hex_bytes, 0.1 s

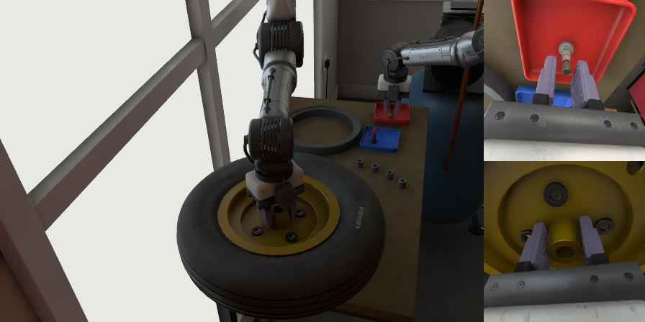R 8 620 671, 0 100 0, 90 0 43, 38. L 406 789 1312, 0 100 0, 94 0 -33, 22. Camera 837, -6 59 81, 100 10 0

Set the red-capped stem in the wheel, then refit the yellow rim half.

800800800800800800FE88008027BA800800800C37
